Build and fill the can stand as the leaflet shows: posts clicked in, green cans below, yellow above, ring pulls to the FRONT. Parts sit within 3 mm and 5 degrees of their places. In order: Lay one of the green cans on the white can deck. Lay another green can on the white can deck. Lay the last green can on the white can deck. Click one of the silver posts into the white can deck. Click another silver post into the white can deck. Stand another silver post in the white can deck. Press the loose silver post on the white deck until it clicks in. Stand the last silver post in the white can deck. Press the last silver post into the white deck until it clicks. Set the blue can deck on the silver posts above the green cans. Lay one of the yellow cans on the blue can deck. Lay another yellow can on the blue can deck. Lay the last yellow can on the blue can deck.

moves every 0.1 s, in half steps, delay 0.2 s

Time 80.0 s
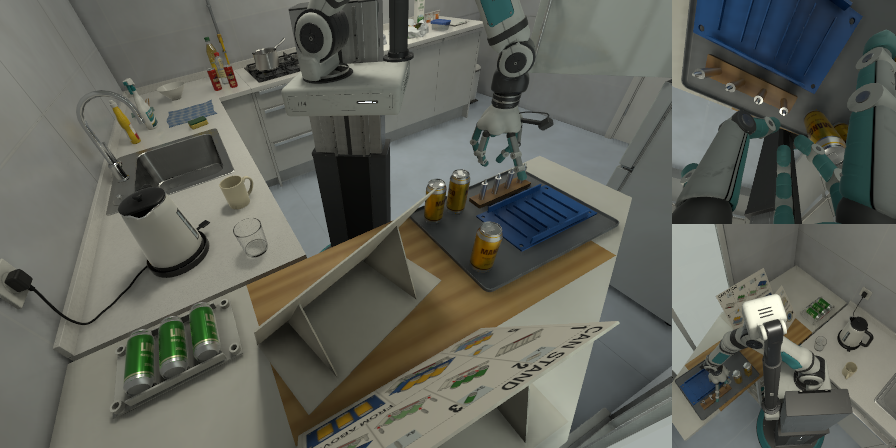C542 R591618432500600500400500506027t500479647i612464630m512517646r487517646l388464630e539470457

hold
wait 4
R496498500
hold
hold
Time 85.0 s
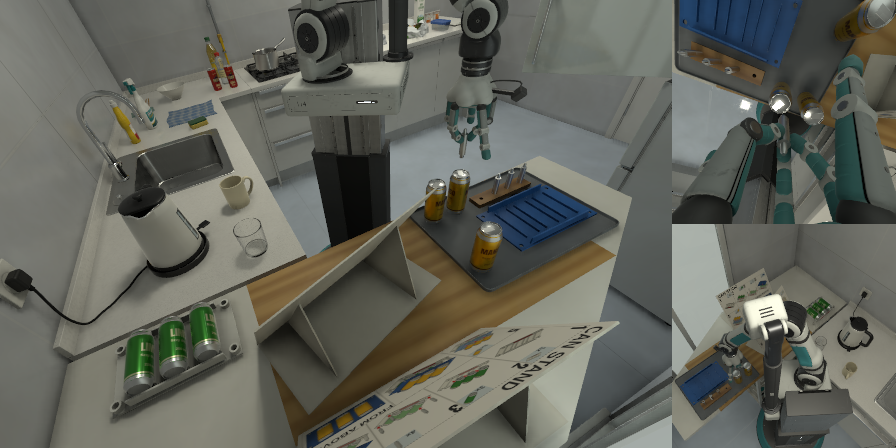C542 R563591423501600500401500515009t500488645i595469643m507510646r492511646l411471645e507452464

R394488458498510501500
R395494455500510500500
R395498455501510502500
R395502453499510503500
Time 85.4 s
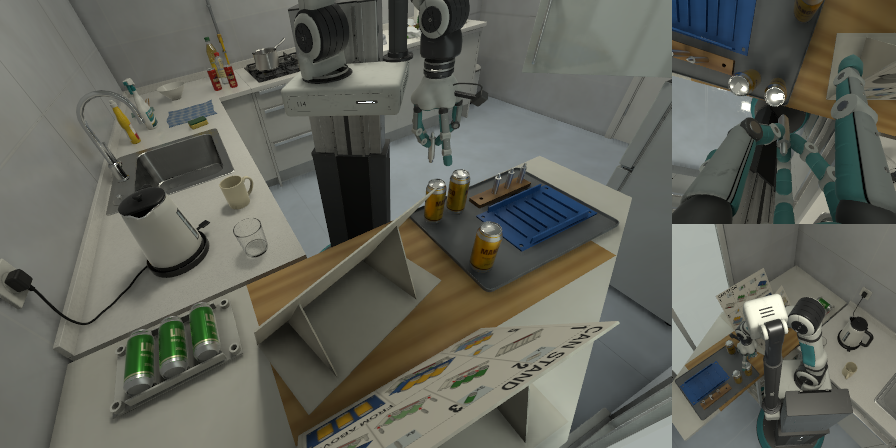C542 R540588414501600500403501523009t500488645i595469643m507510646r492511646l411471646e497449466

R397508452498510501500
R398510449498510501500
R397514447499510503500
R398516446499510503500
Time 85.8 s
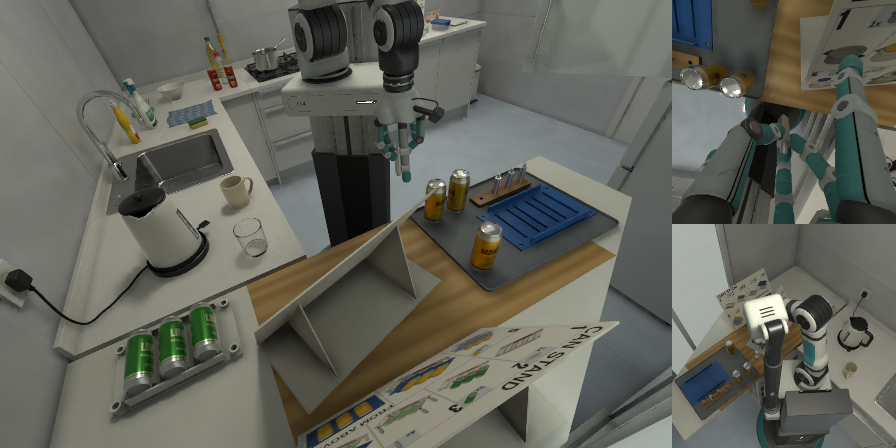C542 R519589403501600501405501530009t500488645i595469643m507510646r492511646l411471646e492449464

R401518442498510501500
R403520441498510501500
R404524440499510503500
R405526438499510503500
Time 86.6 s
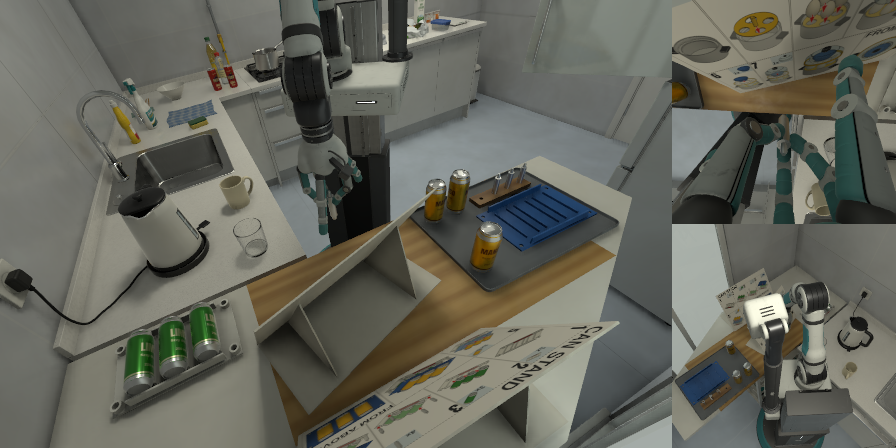C542 R479598378501600501410500544009t500488645i595469643m507510646r492511646l411471646e482457442

R414532433498510501500
R415534432498510501500
R417534431498510501500
R419536429498510501500
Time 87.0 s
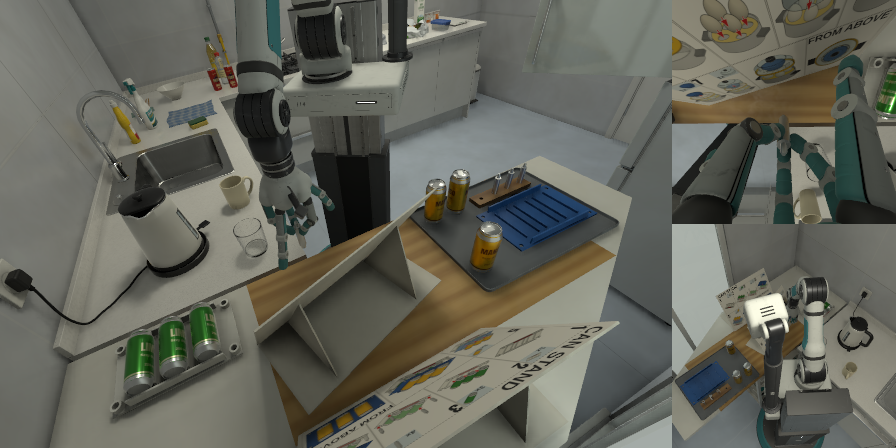C542 R461605363500600501414500550009t500488645i595469643m507510646r492511646l411471646e473466428

R419538429498510501500
R422538430498510501500
R423538429498510501500
R425542428498510501500t500531474r517474476
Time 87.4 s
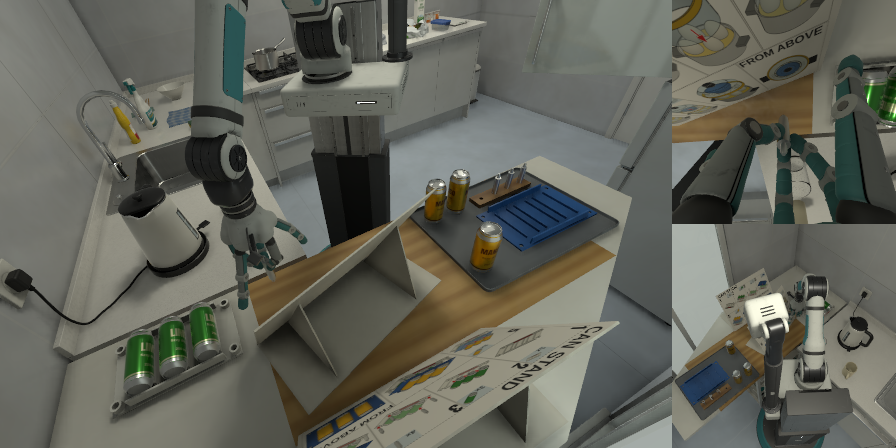C542 R444613347500600501418500557009t500488645i595469643m507510646r492511646l411471646e464479417

R428544429498510501500
R435544436498508501500
R445540446498506501500
R460534461498504501500
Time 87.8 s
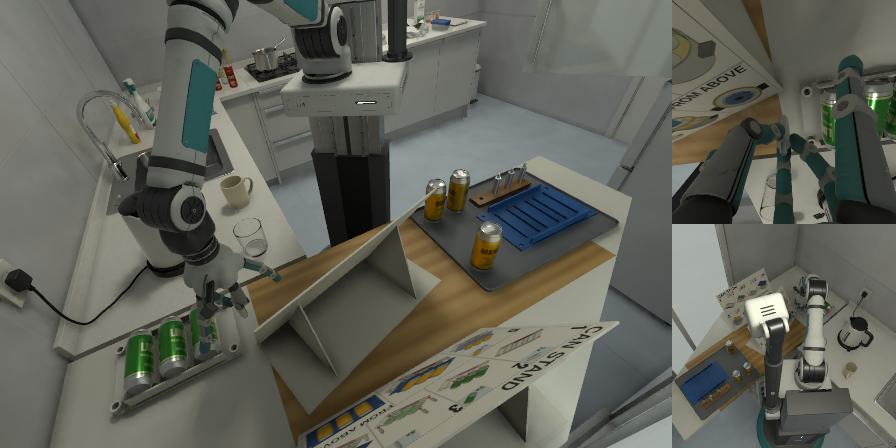C542 R428623332500600501422500562009t500488645i595469643m507510646r492511646l411471646e456497407

R477524477
R488514491
hold
hold
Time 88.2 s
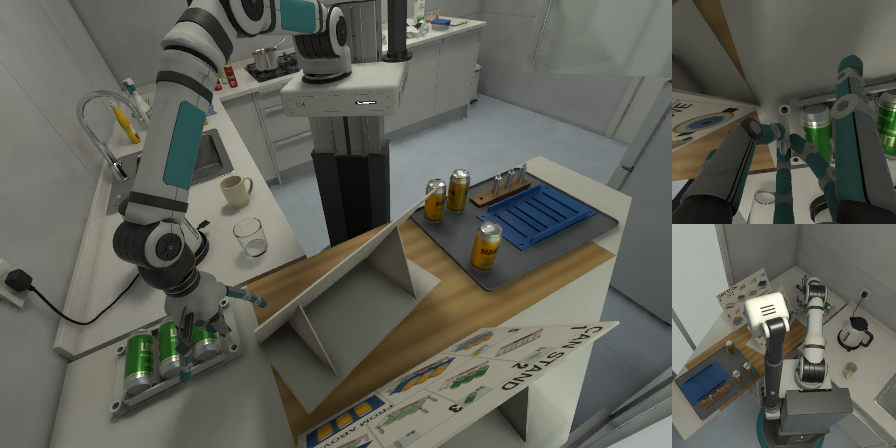C542 R423629326500600501423500564009t500488645i595469643m507510646r492511646l411471646e453508403

hold
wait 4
R502498503
hold
hold
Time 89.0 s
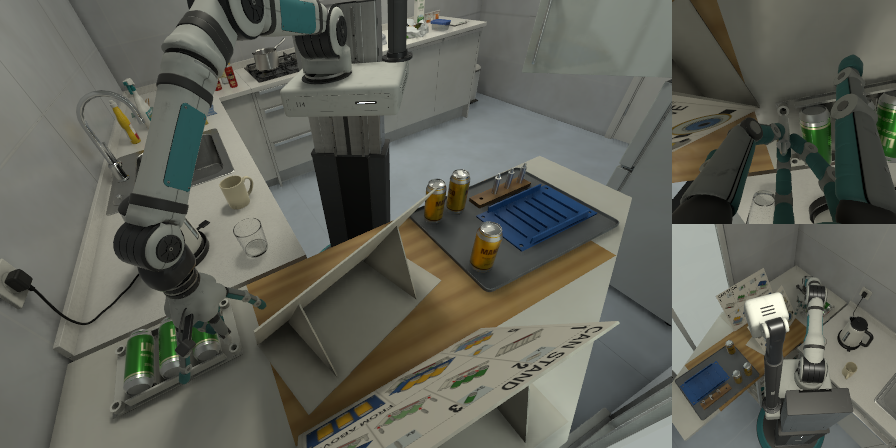C542 R423629326500600500423500564009t500488645i595469643m507510646r492511646l411471646e453507404

hold
R499510503
R500524504
R500530504
R500526504
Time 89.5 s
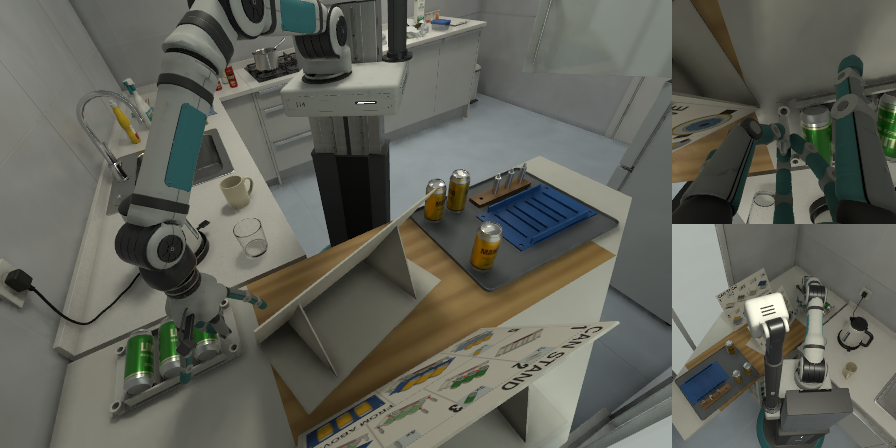C542 R423631326500600500423500564009t500488645i595469643m507510646r492511646l411471646e453509403

R499518503
R499512503
R499506503
hold
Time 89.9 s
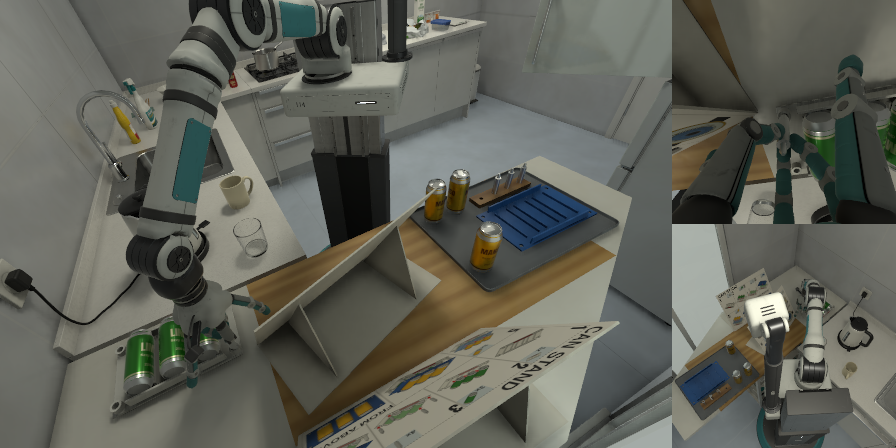C542 R423636326500600500423500564009t500488645i595469643m507510646r492511646l411471646e453512402

hold
hold
R499504503
R499512503
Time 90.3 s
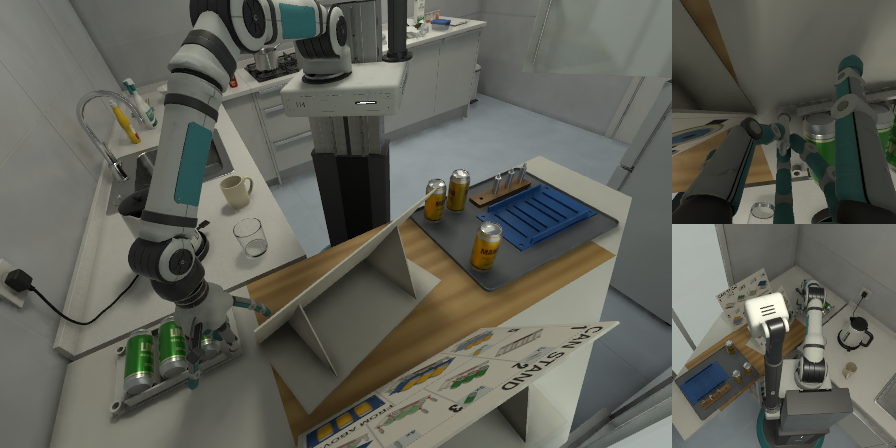C542 R423637326500600500423500564009t500488646i595469643m507510646r492511646l411471646e453512402

R500516504
R500522504
R500526504
R501528506t500532473r518476477
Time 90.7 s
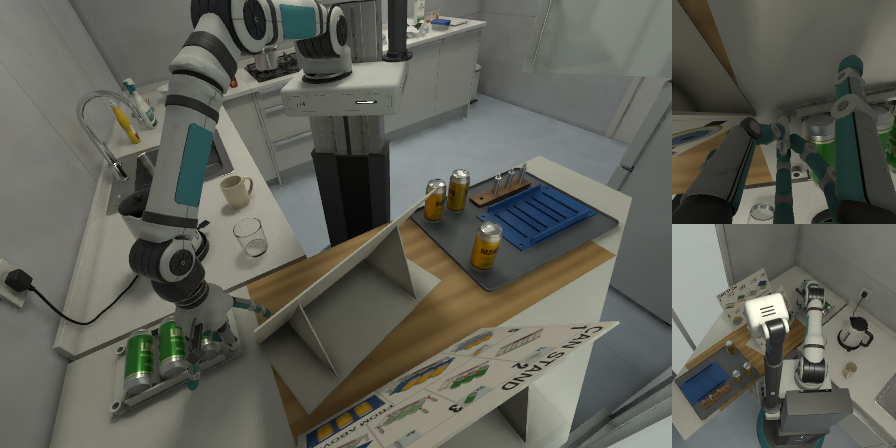C542 R423637326500600500423500564008t500488645i595469643m507510645r492510645l411471646e453514402

R502528508
R502524508
R502516508
R500506507
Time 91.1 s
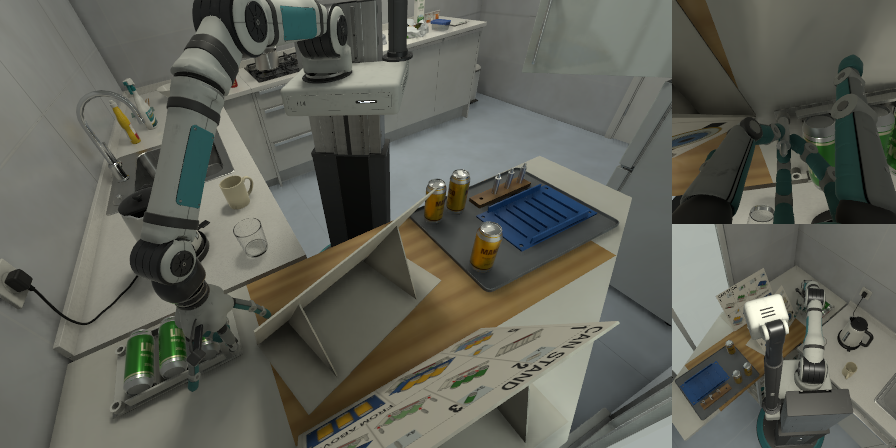C542 R423638325500600500423500564009t500489645i595469643m507510645r492511645l411471646e453514402

R500498507
R501490506
R501488506
R501486506
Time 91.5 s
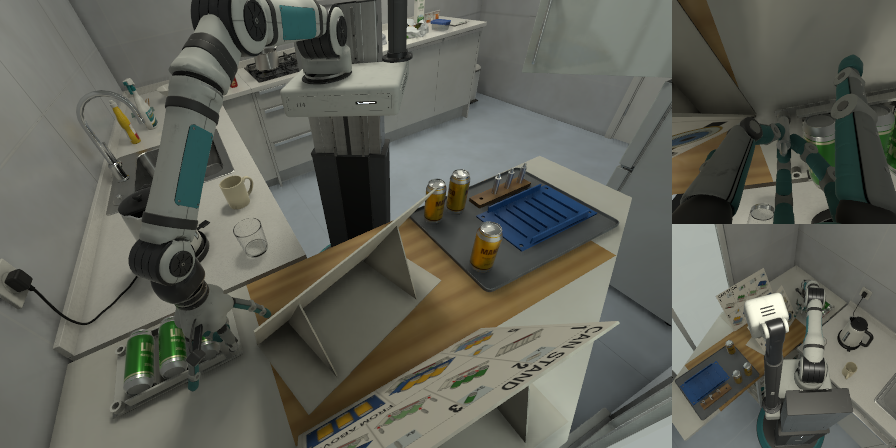C542 R423637326500600500423500564009t500488645i595469643m507510645r492511645l411471646e453513402

hold
hold
hold
hold
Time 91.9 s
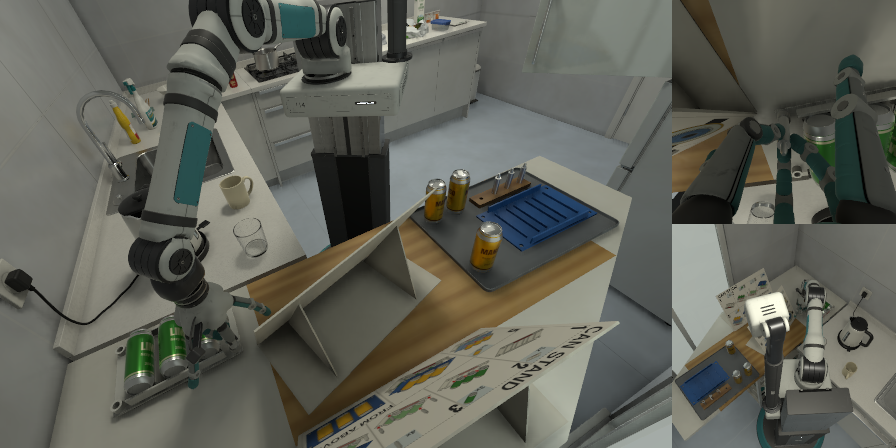C542 R423637326500600500423500564009t500489645i595469643m507510645r492511645l411471646e453512402

R501496502
R501498502t500525482i504499497m486481484r514480484
Rt500509495i501500499m495493496r505493496
Rt500499500i501500500m501500500r501500500
Rr500500499
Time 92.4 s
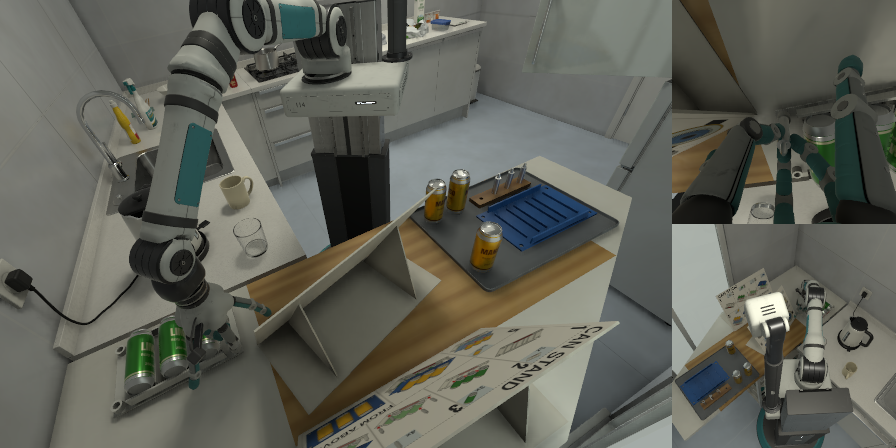C542 R423637326500600500423500564010t500488645i594470644m507511646r492511646l411471646e453512402

Rt500500499m500500499r500500499
Rt500500499m500500499r500500499
R499500503t500497499i504499498m502502499r499502499l496499498
Rt500491500i508497494m505506499r496505499l489497494
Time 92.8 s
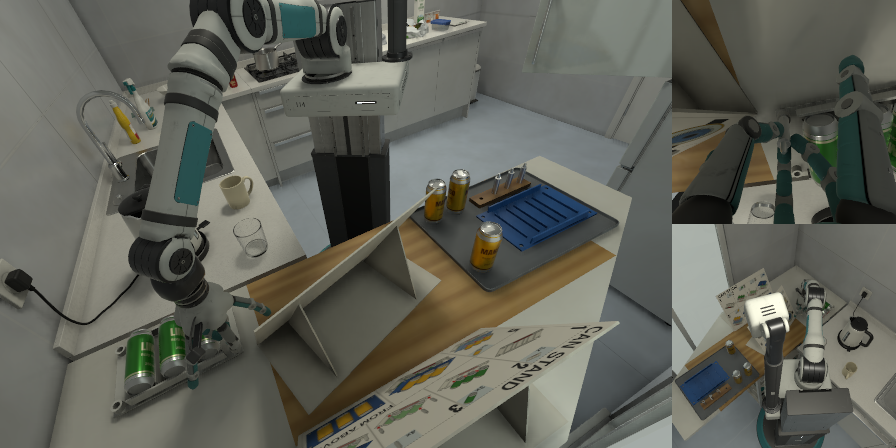C542 R423637326500600500423500564014t500486645i595469643m509513646r490514646l411471646e453512402

Rt500489501i512496491m507509500r493509500l484495490
Ri508497494m505507501r495507501l483495488
Ri513496489r497503501l488496491
Rt500498501i509497492l491497493
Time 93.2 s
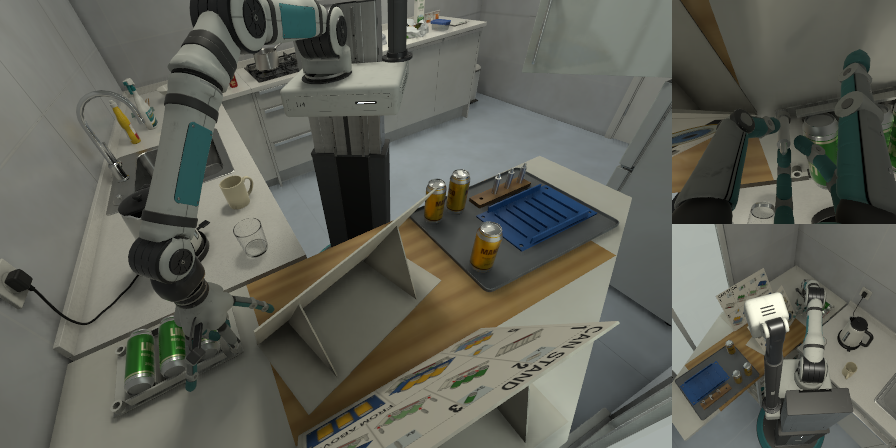C542 R423637326500600500423500564034t500475646i603467638m515520646r485521646l395466636e453513402

Rl494498495
Ri506498495
Ri506498495
hold
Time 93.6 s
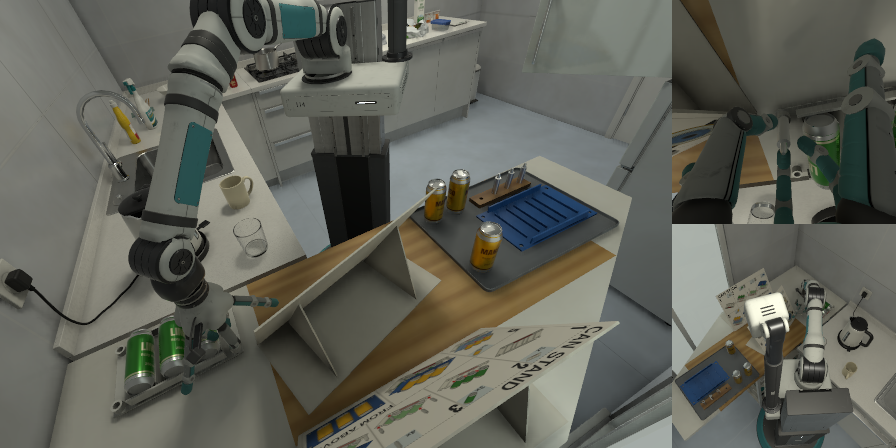C542 R423637326500600500423500564035t500474647i607465634m515521646r485521646l388464630e453513402

hold
R499472503
R499446503
R502426503
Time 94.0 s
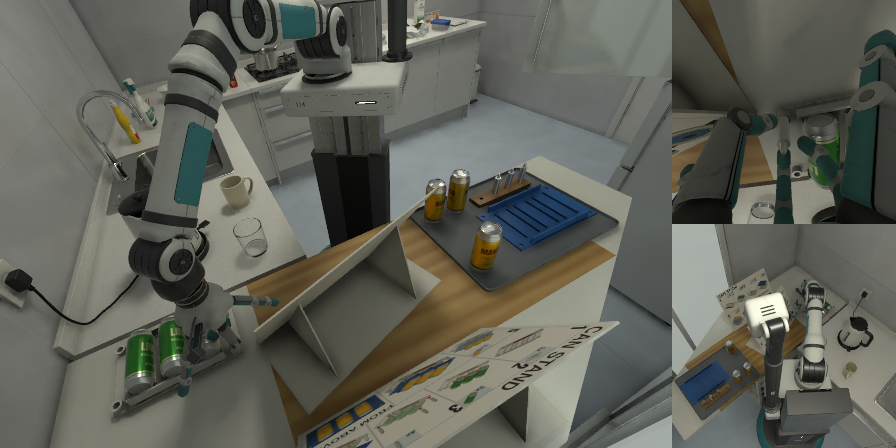C542 R423635326500600500423500564035t500474647i612464630m515521646r485521646l387463629e453511402

R506418506
R515404510
R525396518500498500500
R539396526500492500500
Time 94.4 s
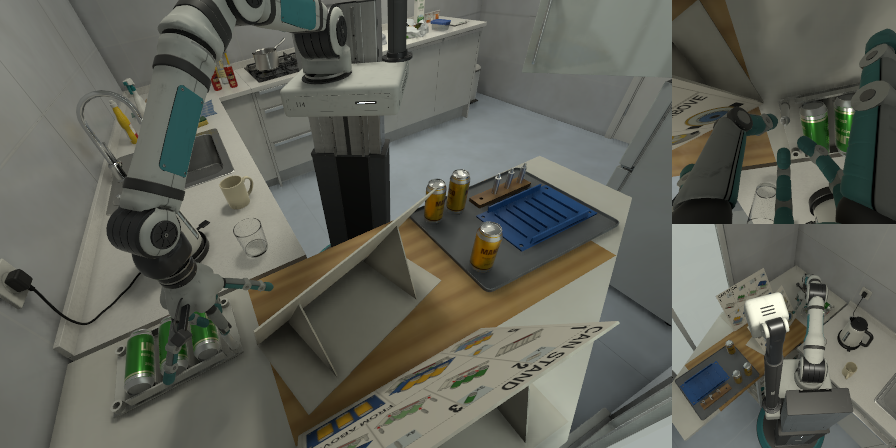C542 R424618327500600500423500564035t500474647i612464630m515521646r485521646l387463629e455499407

R550404533502484499500
R563414540502480499500
R571424546502478499500
R579434551502476499500
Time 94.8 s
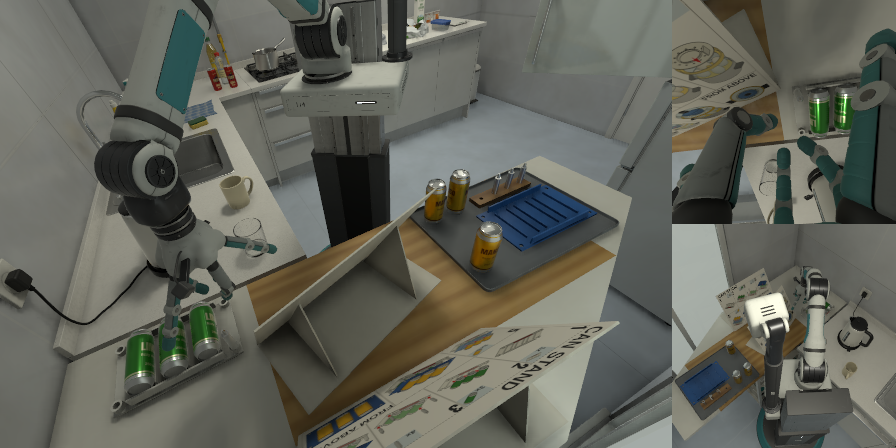C542 R435598333500600500417500556035t500474647i612464630m515521646r485521646l387463629e462481416

R581444554502474499500
R585452554502474499500
R589460556502474499500
R590466558500472500500
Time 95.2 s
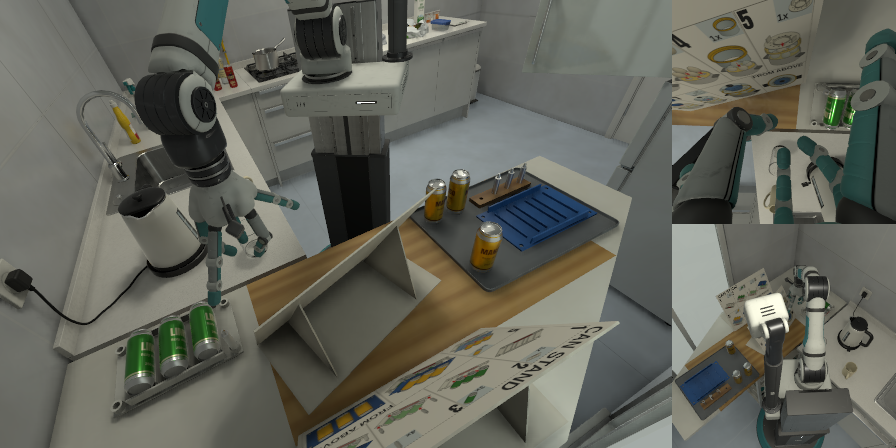C542 R455584346499600500407499537035t500474647i612464630m515521646r485521646l387463629e472467428

R591470560499472498500
R591476560501472497500
R593480559502472499500
R594484561502472499500
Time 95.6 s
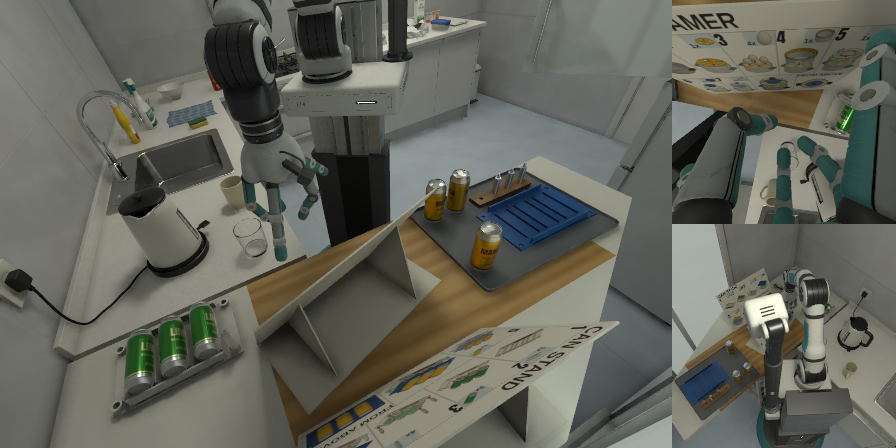C542 R474579358500600500401500517035t500474647i612464630m515521646r485521646l387463629e480458440

R594488561502474499500
R592492562502474499500
R594496561501472497500
R594498561501472497500
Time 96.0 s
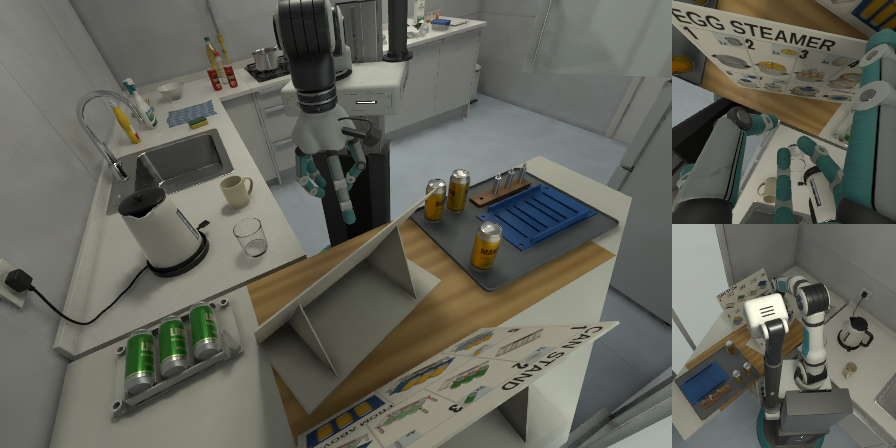C542 R495577371499600500400499497035t500474647i612464630m515521646r485521646l387463629e486453450

R594500561502472499500
R594504561500474500500
R594506561499474498500
R592508562501472497500
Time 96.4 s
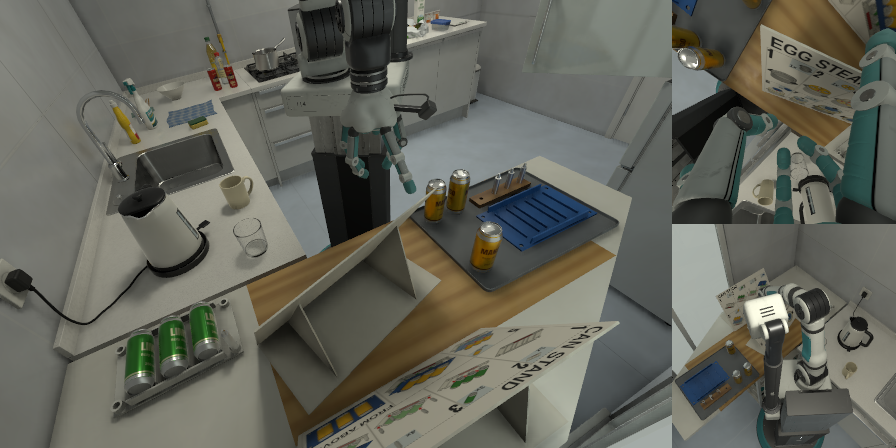C542 R515578383499600500403499477035t500474647i612464630m515521646r485521646l387463629e491451458

R592510562501472497500
R594514561502474499500
R593518559502474499500
R592520557501472497500
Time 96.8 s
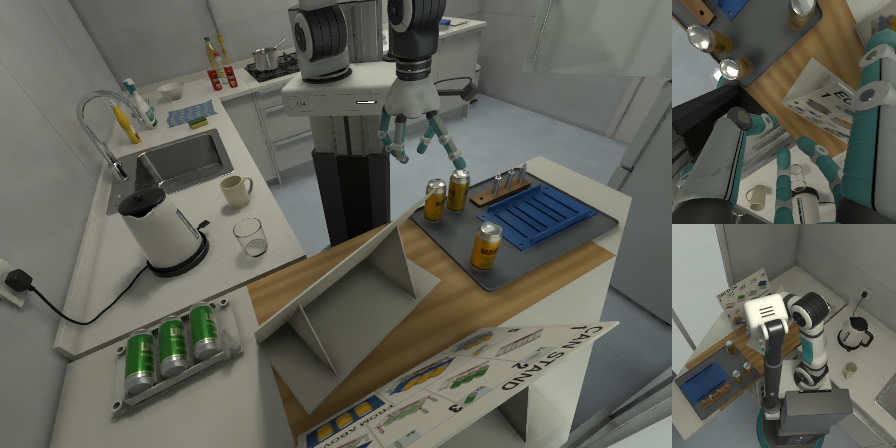C542 R533580395499600500408499460035t500474647i612464630m515521646r485521646l387463629e495450462

R592522557501472497500
R593526559501474497500
R592528557502474499500
R591530555502474499500
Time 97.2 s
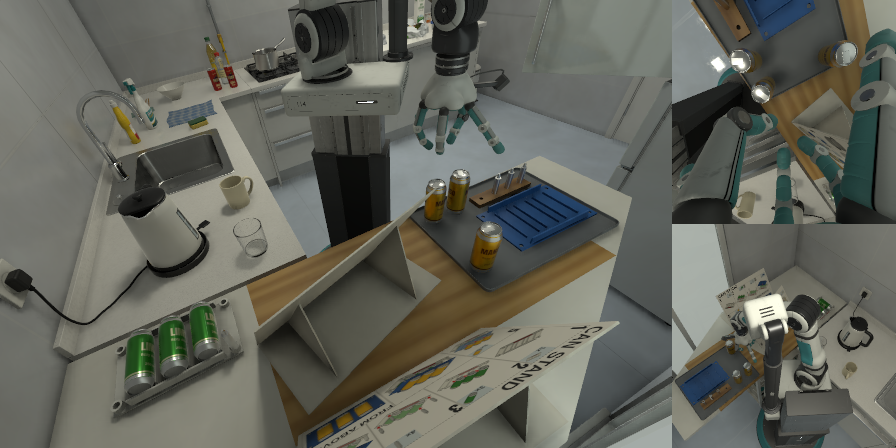C542 R553585407499600500418499442035t500474647i612464630m515521646r485521646l387463629e503452461

R591534555501474497500
R589538556501474497500
R586542556499474498500
R586548551499474498500
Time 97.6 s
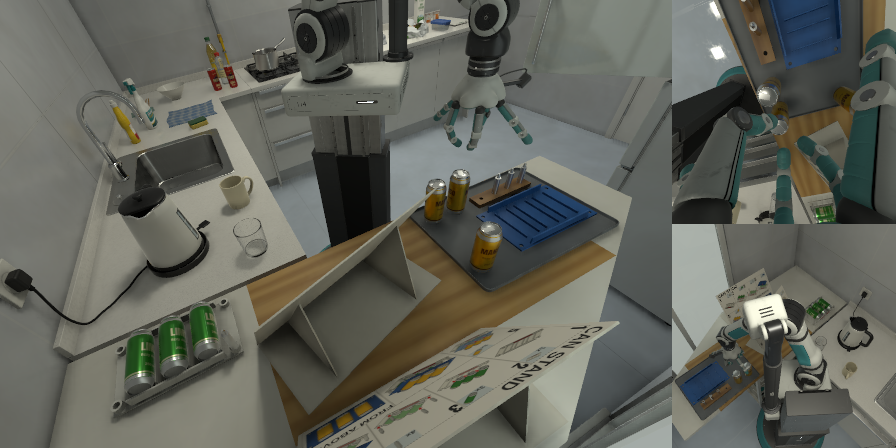C542 R572592419499600500431500427035t500474647i612464630m515521646r485521646l387463629e515456460

R583552551501474497500
R578560549502474499500
R573566545502476499500
R562574538501480497500
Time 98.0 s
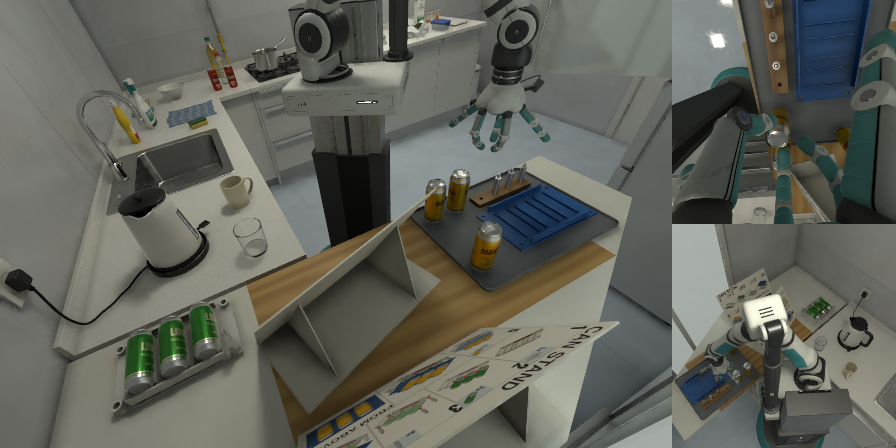C542 R591604430499600500447499415035t500474647i612464630m515521646r485521646l387463629e531464459

R548574530501486497500
R528566520
R515552510
R505532504
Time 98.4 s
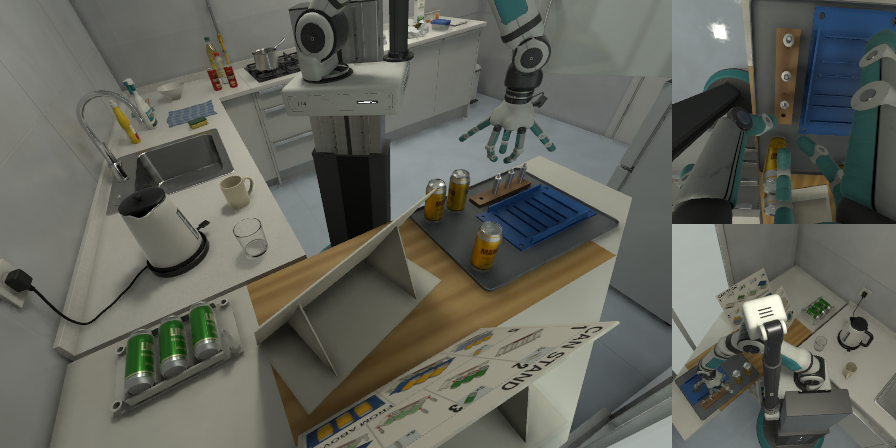C542 R601619437499600500456500410035t500474647i612464630m515521646r485521646l387463629e544475459

R501516502
R498506501
hold
hold
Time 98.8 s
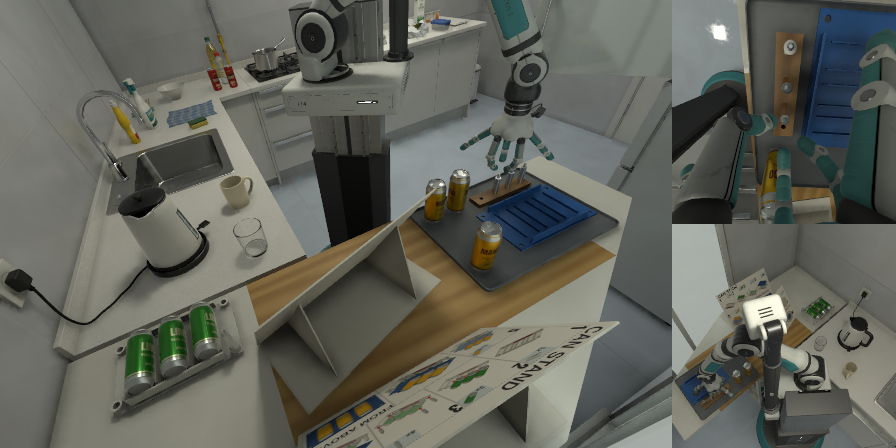C542 R602624438500600500456500410035t500474647i612464630m515521646r485521646l387463629e547478458

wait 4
R497498499
hold
hold
hold
R497524499
R497550499499498498500
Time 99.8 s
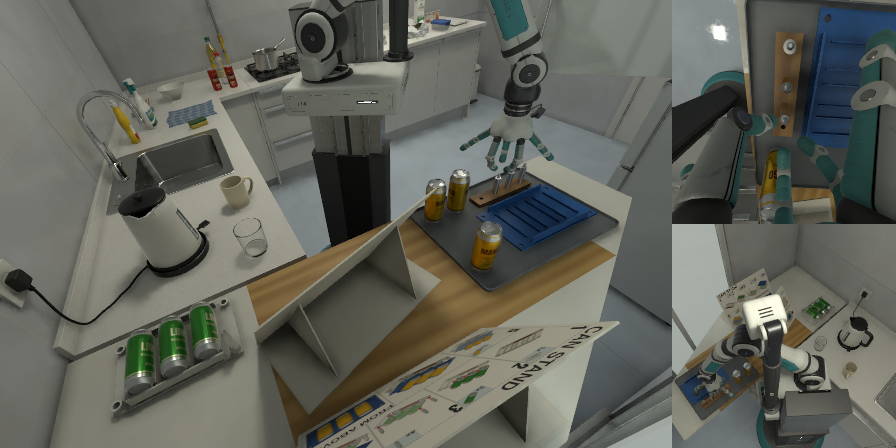C542 R602624438500600500456500410035t500474647i612464630m515521646r485521646l387463629e547478458

R499558498
R499550498
R496536500
R497520502
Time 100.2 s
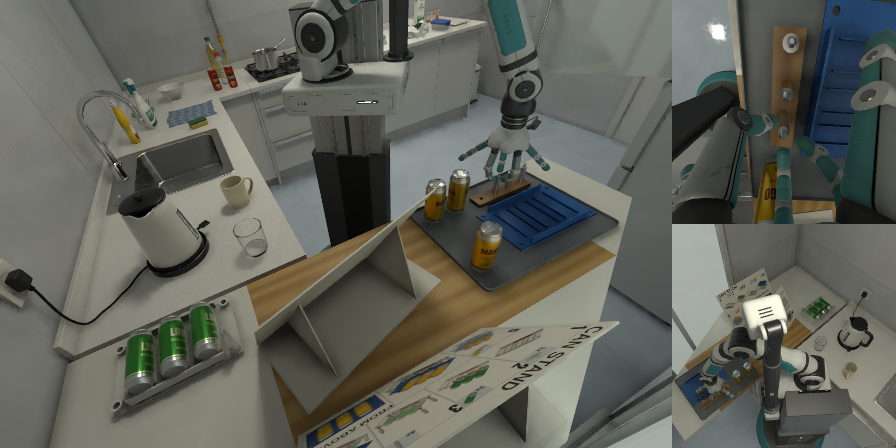C542 R602636437500600500457500410035t500474647i612464630m515521646r485521646l387463629e552485456

R498508501
hold
hold
Rt500502500m500499501r501499501
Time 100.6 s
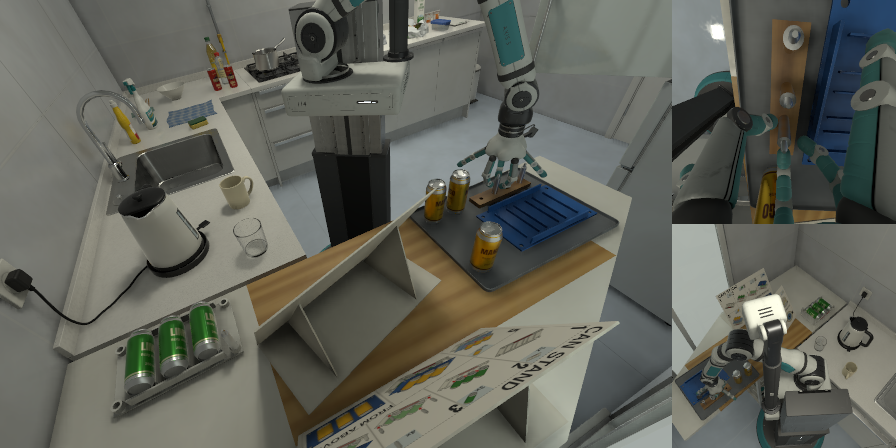C542 R602638437500600500457500410035t500474647i612464630m515521646r485521646l387463629e554487456

Rt500505500m498497501r503497501
Rt500505500m497496500r503496500
Rt500506500m496495500r504495500
Rt500505500m496495500r504495500
Rt500505500m497495500r504495500
Rt500506499m496495499r504495499
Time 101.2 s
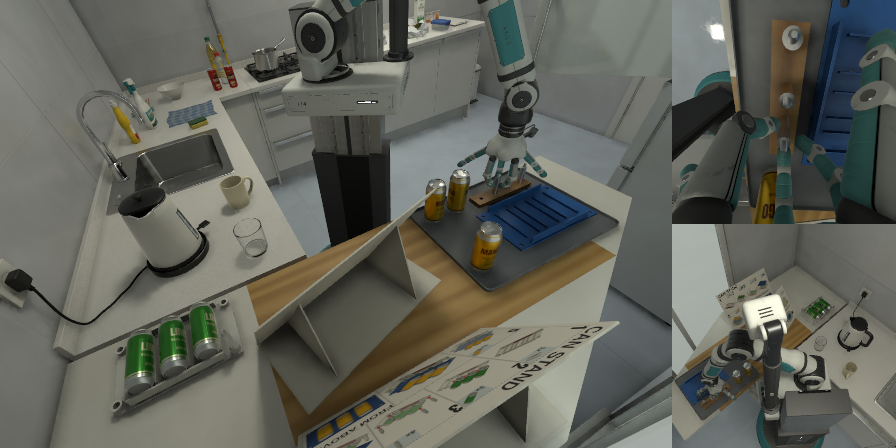C542 R602638437500600500457500410023t500481647i612464630m512516647r488516647l387463629e554487456

Rt500506499m496495499r504494499
Rt500505500m496495500
Rt500505497m497495497r503495497
Rt500519487i498501502m490486488r511485488l504501504
